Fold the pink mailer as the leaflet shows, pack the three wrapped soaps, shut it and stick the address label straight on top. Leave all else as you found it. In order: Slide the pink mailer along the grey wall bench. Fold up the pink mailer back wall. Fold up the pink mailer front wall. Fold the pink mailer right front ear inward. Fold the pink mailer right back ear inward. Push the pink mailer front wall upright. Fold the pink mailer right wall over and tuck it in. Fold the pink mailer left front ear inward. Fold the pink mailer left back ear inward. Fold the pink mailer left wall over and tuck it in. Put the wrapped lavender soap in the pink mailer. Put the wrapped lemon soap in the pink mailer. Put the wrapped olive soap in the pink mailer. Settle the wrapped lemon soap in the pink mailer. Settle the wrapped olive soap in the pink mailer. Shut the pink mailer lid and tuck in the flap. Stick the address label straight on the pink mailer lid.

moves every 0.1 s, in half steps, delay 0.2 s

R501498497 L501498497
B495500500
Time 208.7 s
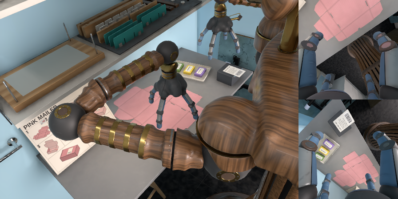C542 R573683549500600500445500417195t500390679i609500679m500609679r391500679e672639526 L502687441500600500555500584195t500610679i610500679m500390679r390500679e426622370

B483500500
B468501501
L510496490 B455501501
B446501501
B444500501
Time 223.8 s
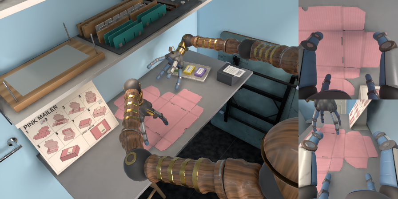C542 R494730555437547438469557576195t500390679i609500679m500609679r391500679e608674523 L465746470509600500503500400195t500610679i610500679m500390679r390500679e470676365

hold
R502520492 L502520495
R503538489e473514488 L501538490
R503534489e474510490 L502534492
R505514488e485506494 L502514492
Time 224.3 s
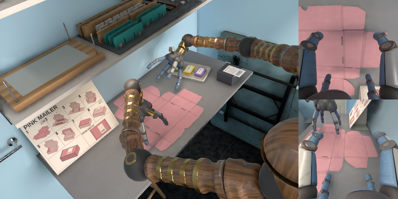C542 R494733554437547438469557576195t500390679i609500679m500609679r391500679e608676522 L465749469509600500503500400195t500610679i610500679m500390679r390500679e471679365

R515502473497500504500e517514497 L511502475501500502500
R525500458494500506500 L521502456
R528498452495500507500r495502498 L526500449
R529498449495500507500r494502498 L525498447
R529498449494500506500r493502498 L522498449
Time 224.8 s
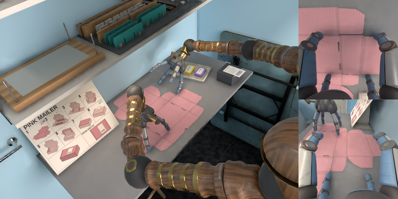C542 R497736549436544437467559574195t500390679i609500679m500609679r395499680e618680522 L468752463508600500503500400195t500610679i610500679m500390679r389499678e470683356

R527500450492498507500r492502497 L523500451r501501501e495514462
R527500450492498507500r492502497 L523500451e495510462
R527500450495498507500r492502497 L522500449r502501501e496514461
R529500449495498507500r491502496e540526485 L523500448e498516460
R529500449492500507500r490502496e539526483 L523500448r502502500e501516461
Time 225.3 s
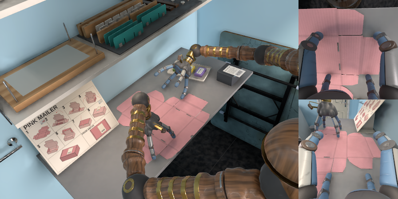C542 R504736536434537434464561571195t500390679i609500679m500609679r394500680e633688519 L474752450507600501503501400195t500610679i610500679m500390679r389499679e468688343

R527500450492500507500r490502496 L523498448499498498500e502516462
R527500450495498507500r489502496 L524500450e502516462
R529500449495498507500 L523500451r501501500e502514462
R527500450493498508500 L522498449
R527502450493498508500r490502496 L522498449
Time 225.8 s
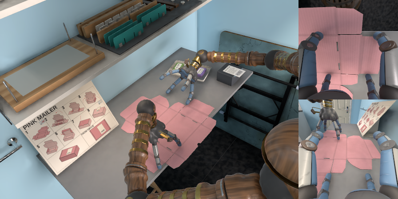C542 R511735524433530432460562567195t500390679i609500679m500609679r392499679e645695514 L480752436507600501503501400195t500610679i610500679m500390679r391501679e468692330

R528502452494498506500 L524500452
R524502461 L521500463r500499500
R518500474499500503500r490503496 L517500477
R511500487 L510500490r500500501
L506496499
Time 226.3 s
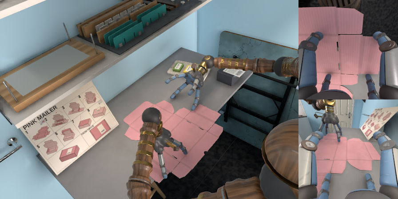C542 R517735513432525431457564564195t500390679i609500679m500609679r390499679e654701508 L486752425508600501503501400195t500610679i610500679m500390679r391500679e470696321

R497498499 L510480510r501500501
R492492502e484490512 L519466521499500503500e487476535
R491490508r491503496 L541472532500500504500e477456549
R492490509 L563486538499500507500e483462560
R494492506r498503498 L570496539499500507500e501486566
